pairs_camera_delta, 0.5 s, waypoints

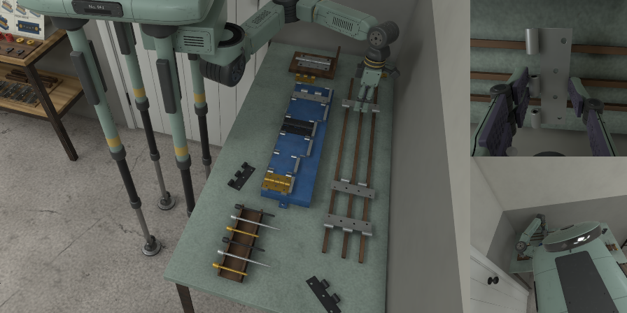R 435 -187 1249, -1 70 71, 26 -68 68, 46. Base. Camera 869, 0 -67 -75

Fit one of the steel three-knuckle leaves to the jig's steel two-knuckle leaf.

position x=-81 y=-53 z=+24 rotation rx=-0.1 ry=-0.3 rz=-0.3 grip=-10 | base forward=-1 left=+0 turn_left=+0.0
